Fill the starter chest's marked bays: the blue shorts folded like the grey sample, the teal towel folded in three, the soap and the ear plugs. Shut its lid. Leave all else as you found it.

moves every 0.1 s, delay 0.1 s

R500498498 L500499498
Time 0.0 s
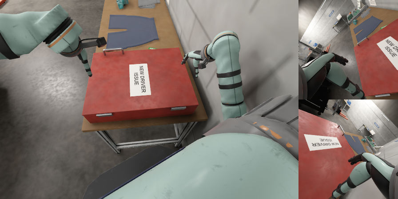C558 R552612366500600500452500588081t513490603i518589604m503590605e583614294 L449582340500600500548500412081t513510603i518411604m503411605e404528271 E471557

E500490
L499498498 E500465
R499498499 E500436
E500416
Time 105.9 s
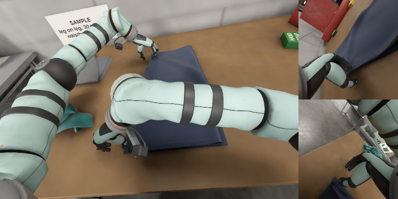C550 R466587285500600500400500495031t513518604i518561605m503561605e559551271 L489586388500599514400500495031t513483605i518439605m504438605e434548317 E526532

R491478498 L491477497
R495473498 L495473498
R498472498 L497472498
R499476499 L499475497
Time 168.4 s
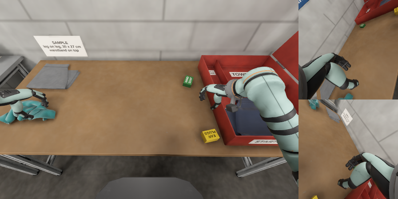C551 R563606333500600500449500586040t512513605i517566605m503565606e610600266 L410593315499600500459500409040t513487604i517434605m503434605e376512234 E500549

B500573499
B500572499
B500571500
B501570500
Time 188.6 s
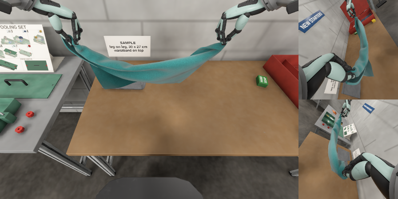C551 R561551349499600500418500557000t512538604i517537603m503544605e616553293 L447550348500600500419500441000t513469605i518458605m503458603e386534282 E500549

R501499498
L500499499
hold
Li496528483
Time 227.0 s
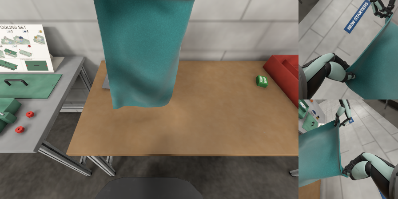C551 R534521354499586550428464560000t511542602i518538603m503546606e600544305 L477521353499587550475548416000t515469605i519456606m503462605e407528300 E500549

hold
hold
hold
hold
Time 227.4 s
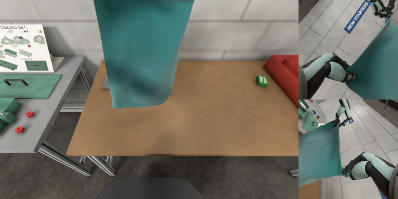C551 R534521354499586550428464560000t511542602i518538603m503546606e600544305 L477521353499587550475548416000t515469605i519456606m503462605e407528300 E500549

hold
hold
hold
hold
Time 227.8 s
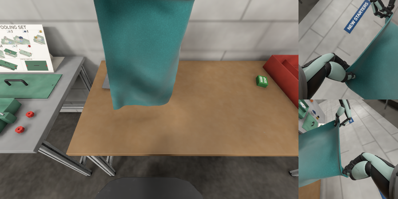C551 R534521354499586550428464560000t511542602i518538603m503546606e600544305 L477521353499587550475548416000t515469605i519456606m503462605e407528300 E500549

hold
hold
hold
hold
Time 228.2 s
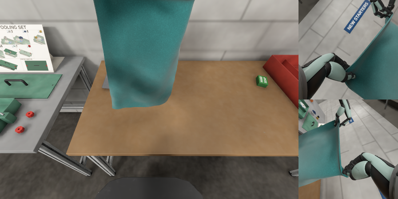C551 R534521354499586550428464560000t511542602i518538603m503546606e600544305 L477521353499587550475548416000t515469605i519456606m503462605e407528300 E500549

hold
hold
hold
hold
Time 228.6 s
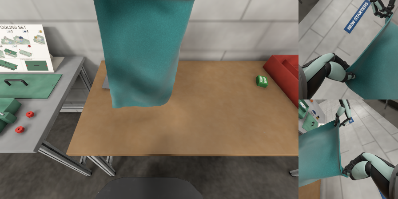C551 R534521354499586550428464560000t511542602i518538603m503546607e600544305 L477521353499587550475548416000t515469605i519456606m503462605e407528300 E500549

hold
hold
hold
hold
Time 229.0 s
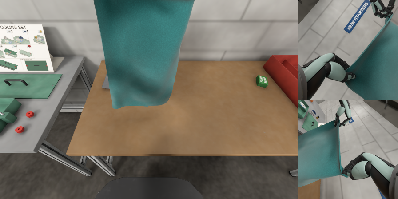C551 R534521354499586550428464560000t511542602i518538603m503546607e600544305 L477521353499587550475548416000t515469605i519456606m503462605e407528300 E500549

hold
hold
hold
hold
hold
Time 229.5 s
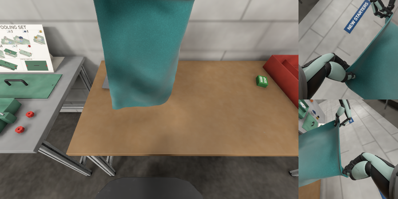C551 R534521354499586550428464560000t511542602i518538603m503546606e600544305 L477521353499587550475548416000t515469605i519456606m503462605e407528300 E500549

hold
hold
hold
hold
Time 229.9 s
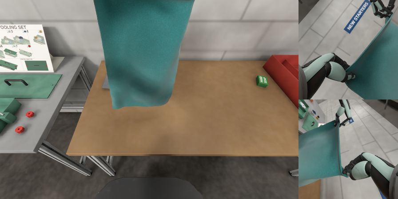C551 R534521354499586550428464560000t511542602i518538603m503546606e600544305 L477521353499587550475548416000t515469605i519456606m503462605e407528300 E500549

hold
hold
hold
hold
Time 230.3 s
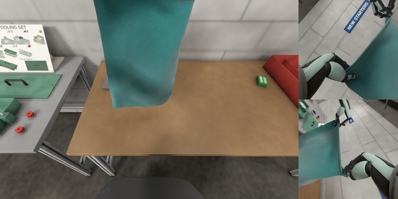C551 R534521354499586550428464560000t511542602i518538603m503546606e600544305 L477521353499587550475548416000t515469605i519456606m503462605e407528300 E500549

hold
B500497500
B500489500
B500479500
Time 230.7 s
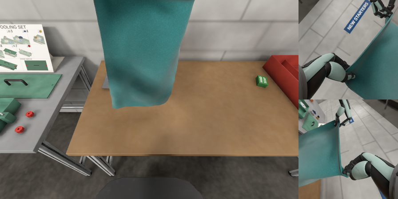C551 R534521354499586550428464560000t511542602i518538603m503546607e601544305 L477521353499587550475548416000t515469605i519456606m503462605e407528300 E500549

B500469500
B500459501
B500451501
B499445500
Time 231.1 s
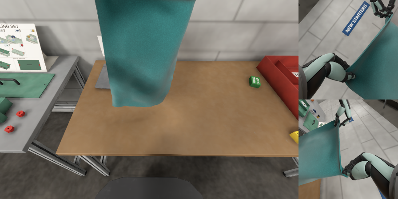C551 R535521354499586550428464560000t511542602i518538603m503546607e602544305 L478521353499587550475548416000t515469605i519456606m503462605e408528300 E500549

B499440500
R500498498500500500500 B500436501
B500434501
B500434500
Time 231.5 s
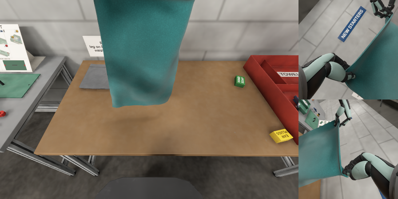C551 R534521354499587550428464560000t511542602i518538603m503546607e601544305 L477521353499587550475548416000t515469605i519456606m503462605e407528300 E500549

B500435500
B500438501
B500443501
B499448500
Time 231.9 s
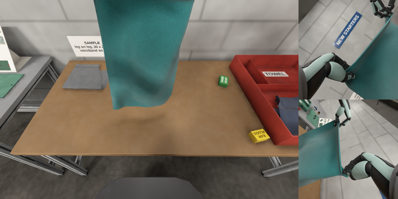C551 R534521354498587550429464560000t511542602i518538603m503546607e599544305 L477520353499587550475548416000t515469605i519456606m503462605e405528299 E500549

B499455500
B500464500
B500473500
B500483500
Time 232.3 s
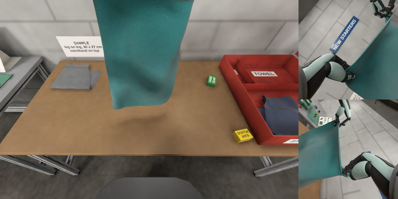C551 R533521354498587550429464560000t511542602i518538603m503546606e598544305 L477520353499587550475548416000t515469605i519456606m503462605e404528300 E500549

hold
hold
hold
hold
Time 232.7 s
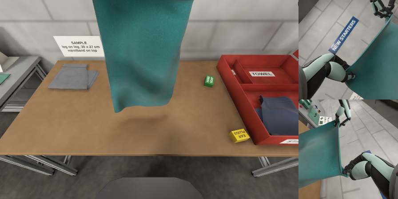C551 R533521354499587550428464560000t511542602i518538603m503546606e600544305 L477521353499587550475548416000t515469605i519456606m503462605e407528299 E500549

hold
hold
hold
hold
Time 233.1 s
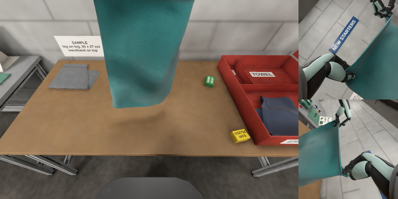C551 R534521354499587550429464560000t511542602i518538603m503546606e600544305 L477521353499587550475548416000t515469605i519456606m503462605e406528300 E500549

hold
hold
R499498498 L499498498
R500498500 L500499500
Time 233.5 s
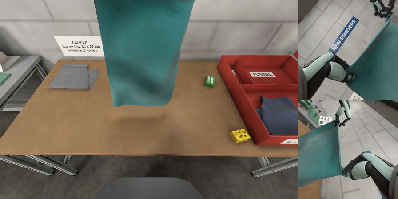C551 R534521353499587550428464560000t511542602i518538603m503546606e600544305 L477520353499587550475548416000t515469605i519456606m503462605e407528300 E500549

R501499505 L501501505
R502499511500501500500 L501503510500499500500
R501499516 L500505515500499499500
R500499520500501501500 L499506519500499499500
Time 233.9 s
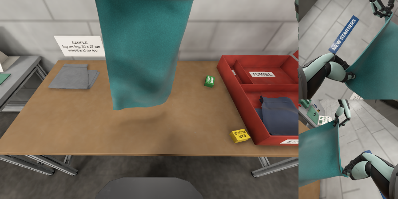C551 R534521358499587550429464561000t511542602i518538603m503546606e598544306 L478522358499587550476548416000t514469605i519456606m503462605e408530301 E500549

R499500522500502501500 L499506521501499499500
R500500523 L500506522501498499500
R500499522501502500500 L500507522
R501500522 L500507521501499499500
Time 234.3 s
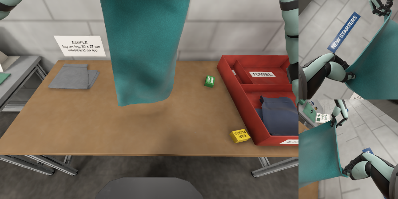C551 R533522369499587549431464563000t511542602i517538603m503546607e593545308 L478525368499587550478548415000t514469605i519456606m503463605e411533304 E500549

R501501522501502501500 L500507521501499498500
R500501522 L500507521500498498500
R500501522501502500500 L499508522
R500501522501502500500e485502505 L500508522501499499500
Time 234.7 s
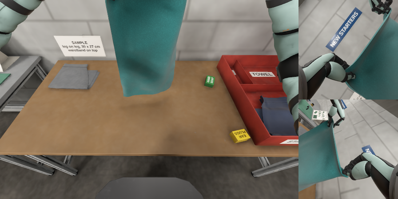C551 R533523379500587549433463564000t511542602i517538603m503546607e588545310 L477528378499587549481548415000t514469605i519456606m503463605e415537306 E500549

R500501521501502501500 L500508521501499499500
R500501521 L500508521501499499500
R501501521501501500500 L500508521501498499500
R501502520501501500500 L500509521
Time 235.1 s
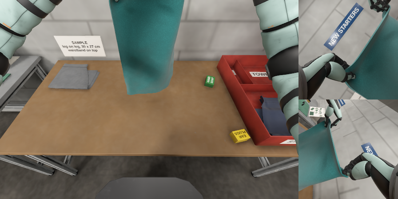C551 R533524389500587550434462565000t511542602i517538603m503546607e583544312 L477532388499587550483549414000t514469605i519456606m503463605e419539308 E500549

R501503520 L500509521
R500505521502501500500 L500509521502500500500
R500506520 L500509520
R500507520 L499509520
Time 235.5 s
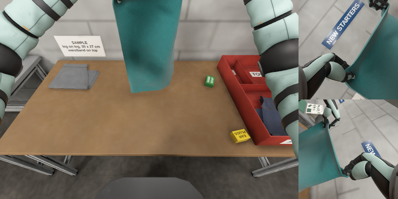C551 R533527399500586550435461566000t511542602i517538603m503546607e578543313 L477536398499586551483550415000t514469605i519456606m503463605e423541310 E500549

R501508520502500500500 L499510520502500499500
R501509519 L500510520
R501510519 L500510521
R500510518t507530478 L500509519
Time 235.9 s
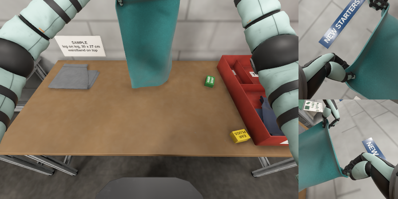C551 R533532408499586551435461565000t511542602i517538603m503546607e572541313 L477541407500586552483551416000t514469605i519456606m503463605e429542311 E500549

R501508515502500499500 L500508516502500500500
R501507511 L500507512
R500504507 L499505508
R500502504 L499503505
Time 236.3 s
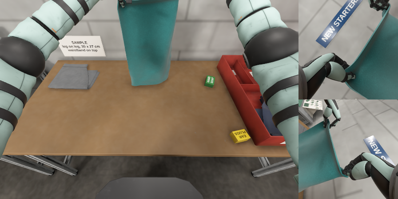C551 R533536415500585552435460564000t511542602i517538603m503546607e567537313 L477544414500585553483552416000t514469605i519456606m503463605e434542312 E500549

hold
hold
hold
hold
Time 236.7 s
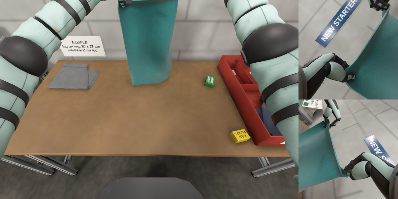C551 R533536416500585553435460564000t511542602i517538603m503546607e566536313 L477545415500585553483552416000t514469605i519456606m503463605e435542312 E500549

hold
hold
hold
hold
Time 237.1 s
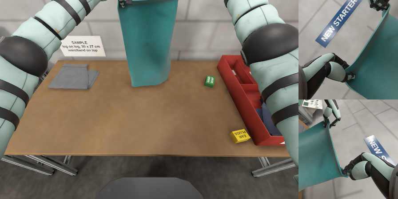C551 R533536416500585553435460564000t511542602i517538603m503546607e566536313 L477545415500585553483552417000t514469605i519456606m503463605e435542312 E500549

hold
hold
hold
hold
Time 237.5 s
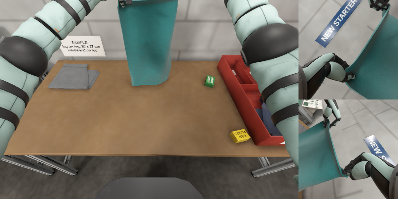C551 R533536416500585553435460564000t511542602i517538603m503546607e566536313 L477545415500585553483552417000t514469605i519456606m503463605e435542312 E500549

hold
hold
hold
hold
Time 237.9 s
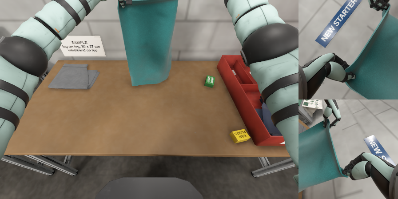C551 R533536416500585553435460564000t511542602i517538603m503546607e566536313 L477545415500585553483552417000t514469605i519456606m503463605e435542312 E500549

hold
hold
hold
hold
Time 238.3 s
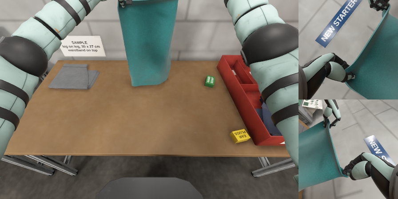C551 R533536416500585553435460564000t511542602i517538603m503546607e566536313 L477545415500585553483552417000t514469605i519456606m503463605e435542312 E500549

hold
hold
hold
hold
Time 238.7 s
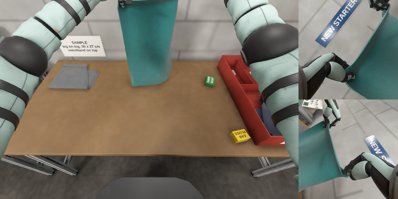C551 R533536416500585553435460564000t511542602i517538603m503546607e566536313 L477545415500585553483552417000t514469605i519456606m503463605e435542312 E500549

hold
hold
hold
hold
